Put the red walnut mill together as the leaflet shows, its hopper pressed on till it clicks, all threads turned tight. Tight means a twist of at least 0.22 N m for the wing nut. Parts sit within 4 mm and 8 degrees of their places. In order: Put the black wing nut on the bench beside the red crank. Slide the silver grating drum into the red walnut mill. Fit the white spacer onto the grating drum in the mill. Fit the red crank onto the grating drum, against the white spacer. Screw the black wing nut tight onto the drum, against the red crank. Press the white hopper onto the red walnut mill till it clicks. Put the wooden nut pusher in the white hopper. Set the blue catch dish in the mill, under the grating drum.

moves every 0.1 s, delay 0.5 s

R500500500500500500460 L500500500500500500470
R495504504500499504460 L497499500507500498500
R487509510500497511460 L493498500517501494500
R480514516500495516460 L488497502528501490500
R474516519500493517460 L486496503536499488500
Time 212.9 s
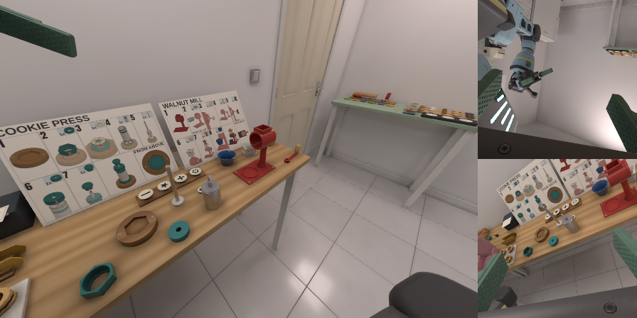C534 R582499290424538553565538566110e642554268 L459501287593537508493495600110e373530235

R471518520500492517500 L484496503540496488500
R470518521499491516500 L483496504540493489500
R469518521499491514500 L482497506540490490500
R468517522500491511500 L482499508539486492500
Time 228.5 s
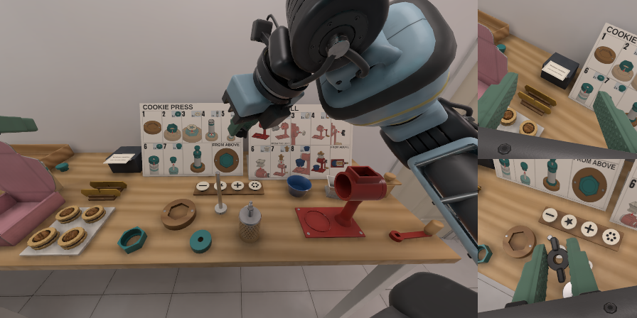C534 R501534330462574556583500556021e581533318 L406526310463534587592500539080e365523215

B473468488
B474469488
B476471489
B477473490
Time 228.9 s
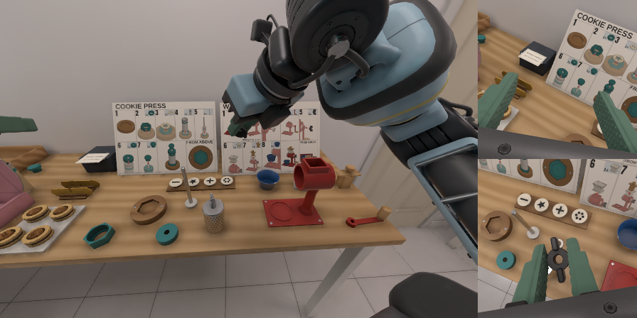C534 R501534330462574556583500556021e585533317 L406526310463534587592500539080e367523214

B479475491
B481477491
B482479492
B484481493
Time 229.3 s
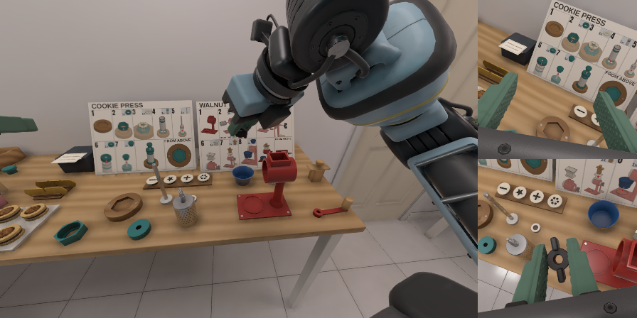C534 R501534330462574556583500556021e582533318 L406526310463534587592500539080e365523215

B486483494
B488485494
B490488495
B492491497
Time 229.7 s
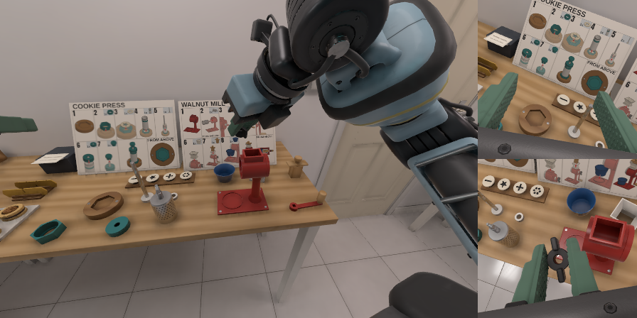C534 R501534330462574556583500556021e585533317 L406526310463534587592500539080e367523214

B494493498
B496495498
hold
hold
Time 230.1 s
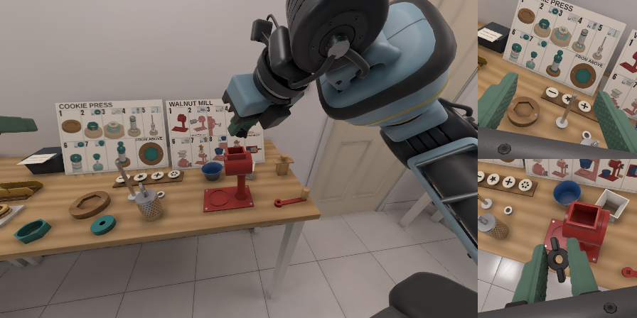C534 R501534330462574556583500556021e585533317 L406526310463534587592500539080e367523215

hold
hold
hold
hold
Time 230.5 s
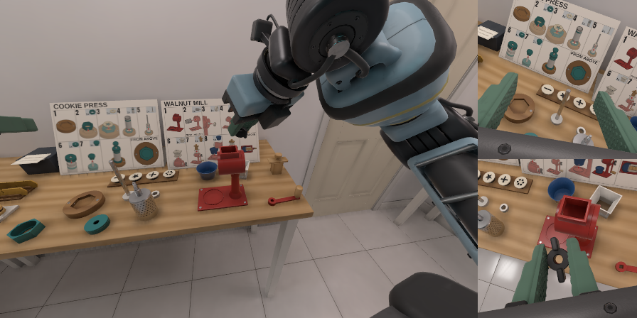C534 R501534330462574556583500556021e584533317 L406526310463534587592500539080e367523215

hold
hold
R507512508499505503500e515502496
R515525516497510506500e525509494
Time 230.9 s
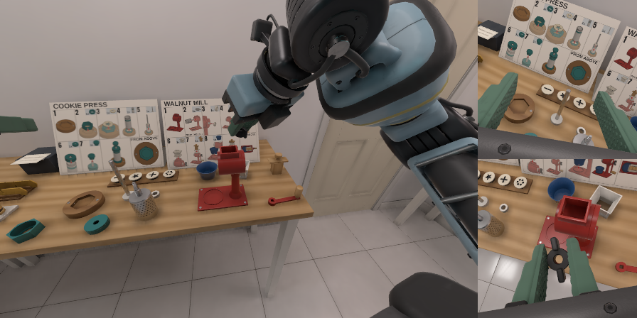C534 R501534330462574556583500556021e585533317 L406526310463534587592500539080e368523215

R523534524495514508500e532519493
R528537529493518509500
R532539532492521508500
R533536533492523507500
R534537533491525504500
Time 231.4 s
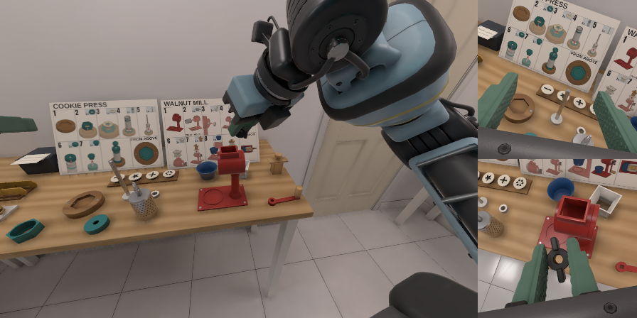C534 R502536331463574556584501554021e587533316 L406526310463534587592500539080e368523215

R534538532491526502500
R531541530493526499500
R528546528494524495500
R522549524496521493500e490513504
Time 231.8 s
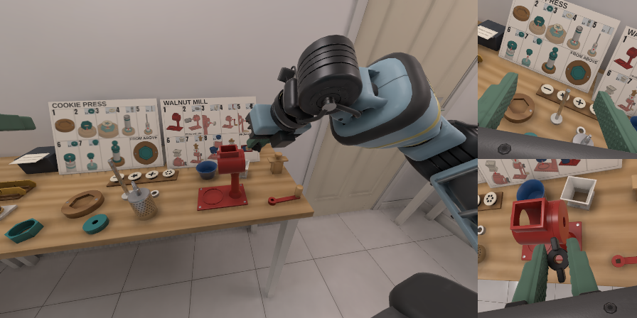C534 R513550343468575558594516530021e600542312 L406525310463534587592500539080e368522214

R517550521497519492500e488513505
R511547517499515492500
R507543513499511492500
R504534509500507494500
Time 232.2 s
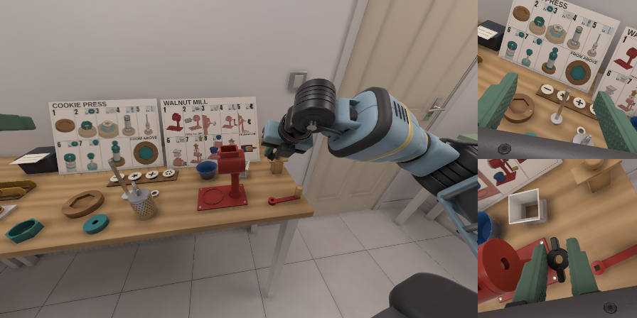C534 R528567356487581557597522491021e605549310 L406525310463534587592500539080e368522214

R503526506500504496500
R502521503500502498500
R500519501
R499516500
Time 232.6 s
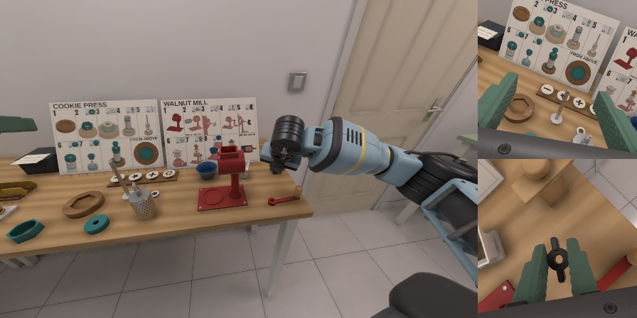C534 R536589366512584552592510463021e600556312 L406526310463534587592500539080e368523215

R499514499
R500510500
R500506500
R500504500
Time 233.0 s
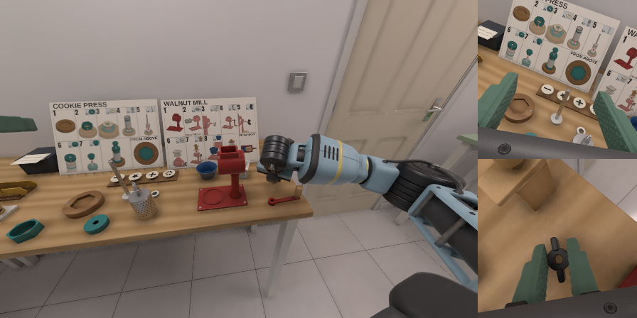C534 R537602369522583551589504455021e596561313 L406526310463534587592500539080e368523215

hold
hold
R500504500500500501535
hold
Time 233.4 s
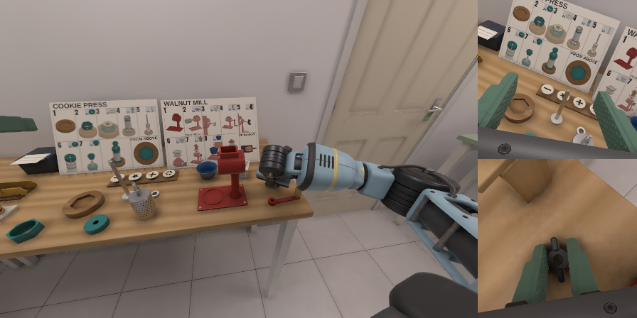C534 R537607369522583551590503456021e596564313 L406526310463534587592500539080e368523215

R500504500499500500500
R503505499
hold
hold
R504501497 L504506502500501500500
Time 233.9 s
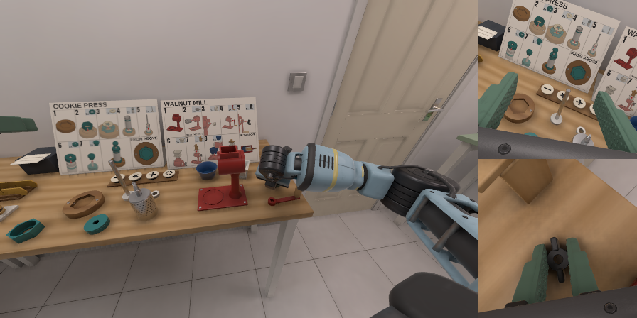C534 R537607369522583551589504455022e596564313 L406526310463534587592500539080e368523215

R502495493 L507517504500502500500
R498485489 L512528506500503500500
R494476486e499488502 L515535506500503500500
R495472489501493500500 L516539507500504500500
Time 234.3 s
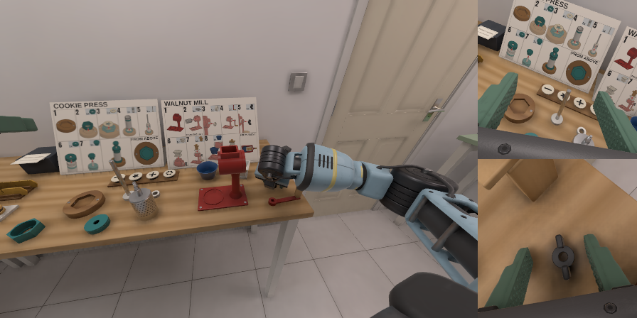C534 R536607369521583552590504456055e596564313 L406526310463534587592500539080e368523215

R498470496502480500500 L518541507500504500500
R504469505503470501500 L519542507500504500500
R508468512504464501500 L519541507500505500500
R511470518504462501500 L518542508500505500500e504514517
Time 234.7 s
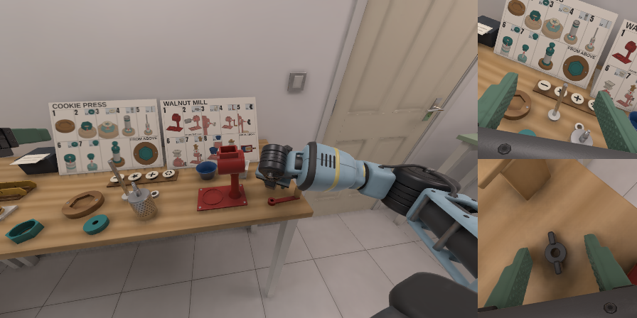C534 R536604366522583551589504455056e596563313 L408532311466534588593500537080e367525216

R513473520504462501500 L516541508500504500500e504515518
R515476522504464501500e528487479 L515539509500504500500e505519517
R514478522504466501500e520489484 L513536510500504500500e505518516
R513484521504468500500 L511534510500503500500
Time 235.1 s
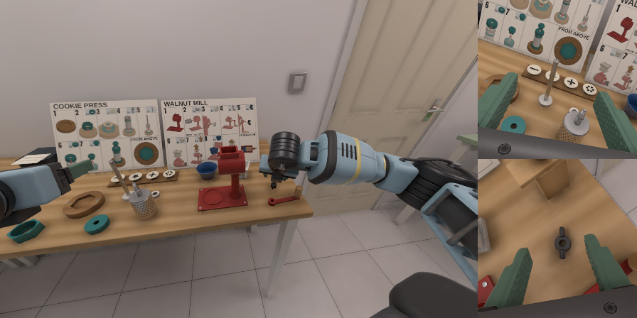C534 R535592365508582557598505480056e604558311 L416550314471534589595500531080e368532223

R512485520504469500500 L509531509500503500500
R511487519504468501500 L508529510500503500500
R509490516504469501500 L507526509
R506493513503473500500 L505522508500502500500
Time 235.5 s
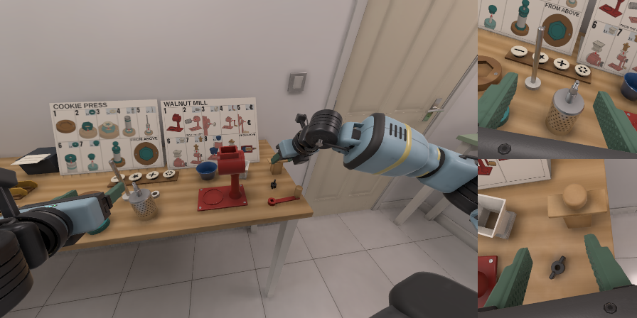C534 R542579374471578556592505540056e620552300 L424570318477534591597500524080e370541232

R504496509503480500500 L503515506
R501498504502489500500 L501507503
hold
R500500499500500500500
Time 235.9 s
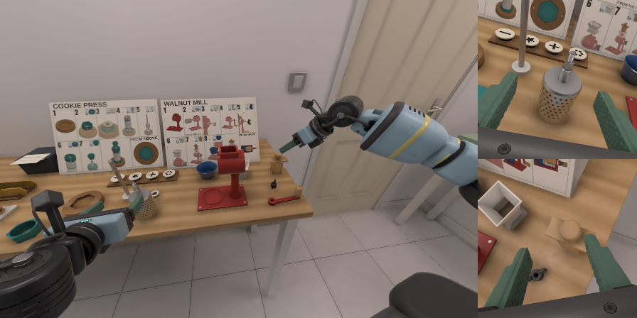C534 R546573381450575544568503573056e620551299 L428581322481534592598500520080e371546236

hold
R499503501500500500500 L500503503
R497510504500498500500 L499509508
R494516505500496500500 L498515513
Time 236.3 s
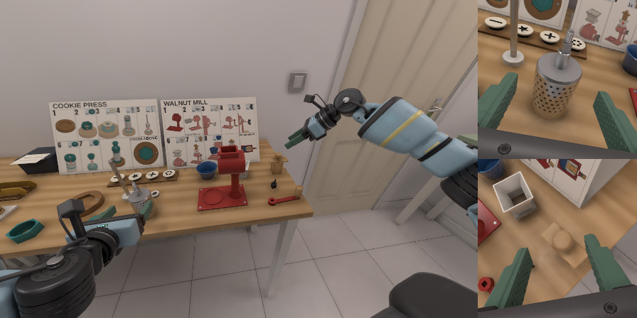C534 R549571385439573530544500590056e616552303 L429588324483534592598500519080e373550239

R492519506500496500500 L497519517
R491520505500497500500 L497520517
R492520504500498500500 L497519516e507507509
R492519504500498500500 L497517515
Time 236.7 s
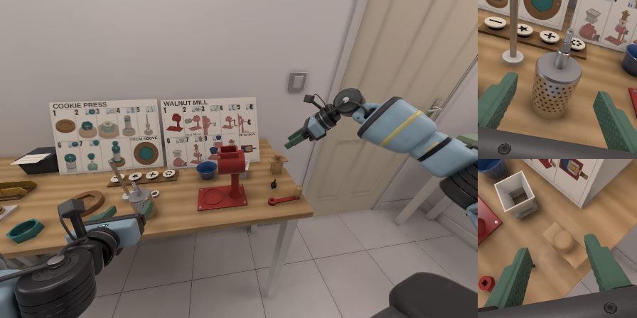C534 R548571385438573530544500590056e616552303 L429588325483534592598500519080e373550239

R492517504 L497516515
R493516503 L497516513
R494513502 L498513511
R496510501 L499509507
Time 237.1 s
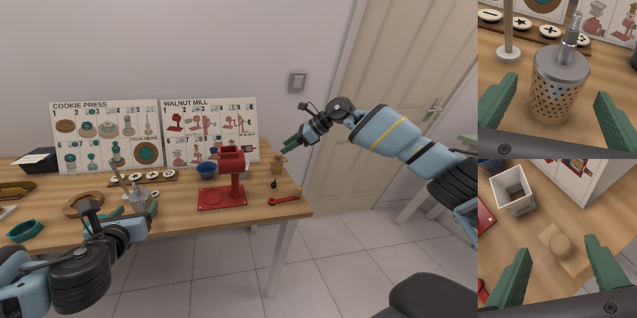C534 R545580388437573526539500592056e612556306 L428596332483534592598500519080e376555243

R498505500 L499504503
hold
hold
hold
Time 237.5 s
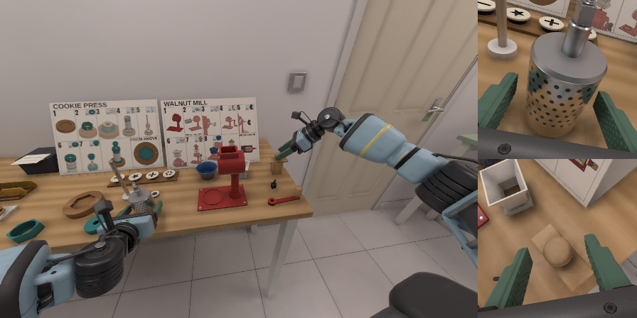C534 R542586389437573525537500593056e610558307 L427603337483534592598500519080e377558245

R500500500500500500460 L500500500500500500460
R500500500500500500460 L500500500500500500460
R500500500500500500460 L500500500500500500460
R500500500500500500464 L500500500500500500460
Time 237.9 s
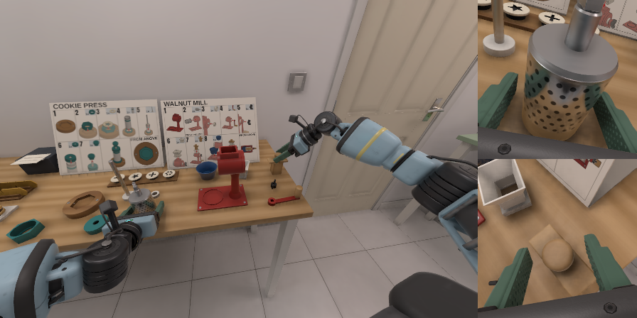C534 R541589390437573526537500593056e609559307 L427605339483534592598500519080e378559246

L500500500500500500490
L500500500500500500490
R500497500 L500497500500500500490
R500490501 L500491500
R500482504500502500500 L498485500499500500500
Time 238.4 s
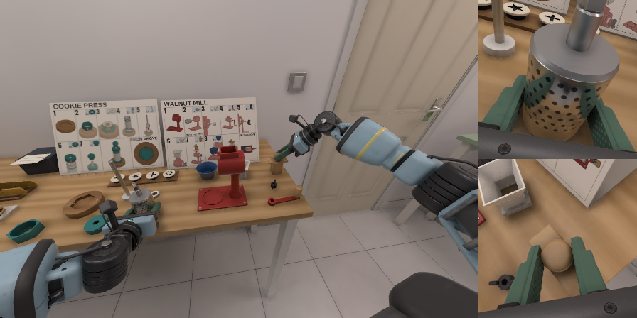C534 R541589390437573526537500593029e609559307 L427605339483534592598500519059e378559246

R500478510500507500500 L495482498
R498480521500513500500 L491480497498500500500
R497487534500519500500 L487480495496500499500
R497497537501520500500 L480481492494500499500
R498507528501516500500 L471484489493501499500e484477473
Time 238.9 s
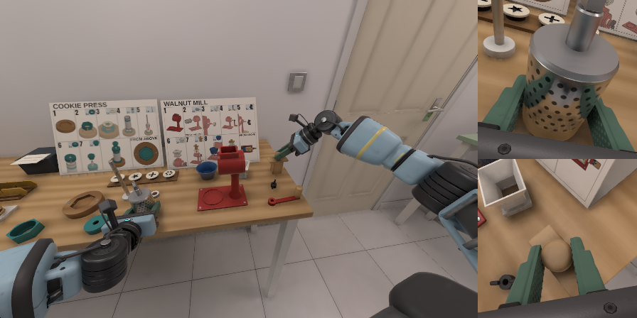C534 R541587390437573525537500593029e609558307 L427604339483534592598500519059e378558246

R499513515501510500500 L465487486492501498500e483478467
R500516506 L462490485492500498500e485483467
R500516501500501500500e501503500 L463493485492500499500e488487468
R501515499 L466496486493500499500e490490471
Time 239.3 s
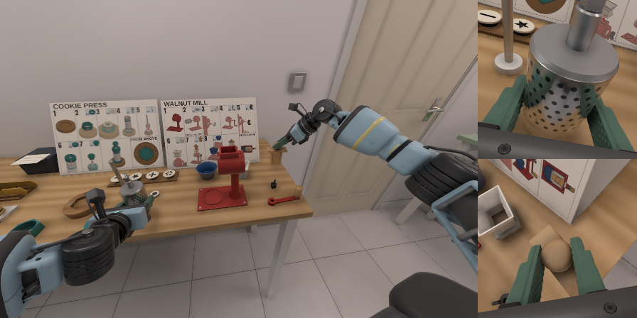C534 R540580399442573536553501585029e604555311 L423596338483538591598500519059e375552242

R500507500 L470493489495500499500
R500510499 L475497490495500499500
R500505500 L483496494496500499500
L492497497
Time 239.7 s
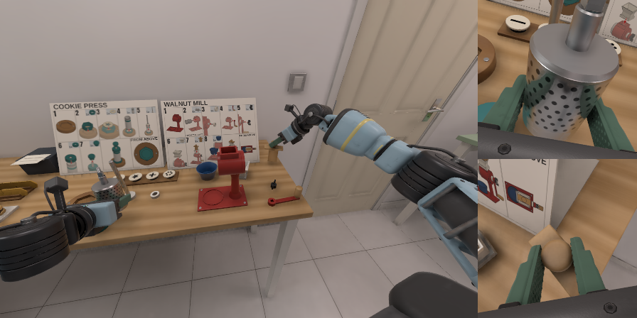C534 R540584407448573545566500575029e600556313 L409590333484548586598500518059e368543230

hold
hold
R500503500
R500503500500500499524
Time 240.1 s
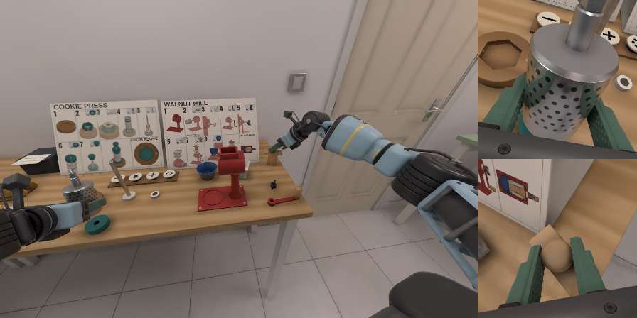C534 R540589407449573545566500575029e600557312 L395588328486556581598500518059e365540218

hold
hold
hold
R501495499
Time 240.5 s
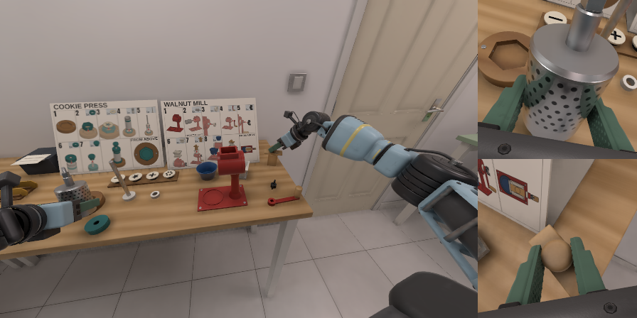C534 R540589407448573545566500575029e600557312 L394588327486557581598500518059e364540218

R504488496
R508480494
R511474492
R507470490498501499500
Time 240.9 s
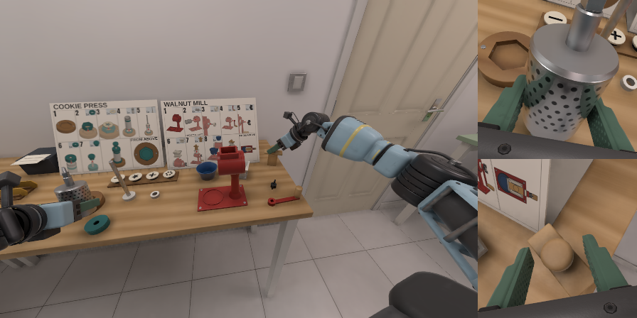C534 R540590407449573545566500575053e600557312 L394588327486557581598500518059e364540218

R496470488495504495500
R481472486493506492500
R465475483492507490500
R456478480493508490500
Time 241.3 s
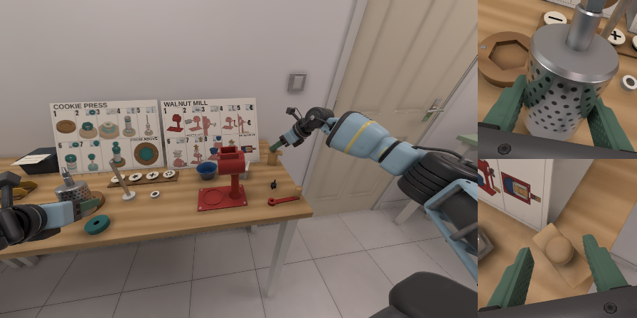C534 R542584405449573545566500575053e602555311 L394588327486557581598500518059e364540218

R452482478494508491500
R450486477496507492500
R449490477498506494500
R448493477499505495500
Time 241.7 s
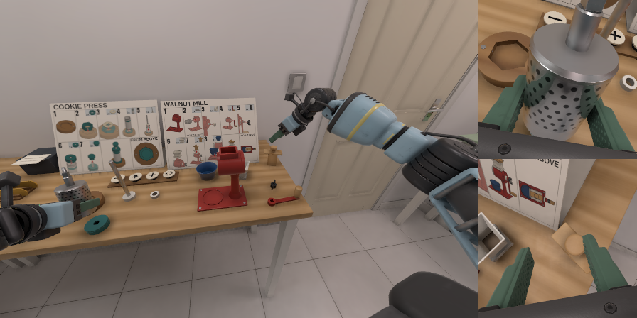C534 R535571398459581541572500570053e598546313 L394588327486557581598500518059e364540218

R448496477500504497500
R448498476501503498500
R448501475501503498500
R447503476502503499500e462493500
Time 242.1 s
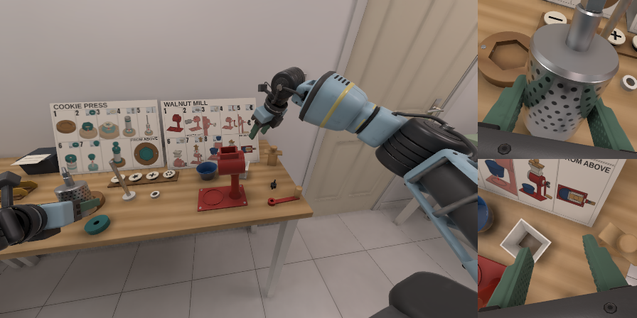C534 R517565390472588539578496563053e587540317 L394588327486557581598500518059e364540218

R447506476502502500500e463495498
R448508476503501502500
R448509476504501503500
R449514475504500503500
